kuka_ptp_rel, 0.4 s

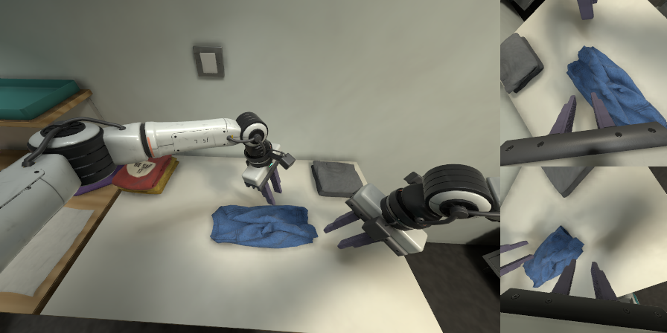R joints 106 69 -123 133 -98 54 -71, 361 -205 116, 15 28 -95, -69 -66 -30, 36. L joints 81 12 -93 78 -91 67 -55, 493 -55 95, 2 -29 -96, -86 48 -16, 36. Torso joints 402. Base. Head 3 46. Camera 151 4 573, 70 3 -72, 5 -100 0

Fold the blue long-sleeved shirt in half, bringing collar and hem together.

R: PTP_REL {A1 -1.42, A2 -6.33, A3 1.05, A4 2.50, A5 -4.49, A6 0.01, A7 0.69}
L: PTP_REL {A1 0.58, A2 6.14, A3 0.09, A4 3.34, A5 0.85, A6 1.80, A7 13.00}
L: GRIP(38.7)
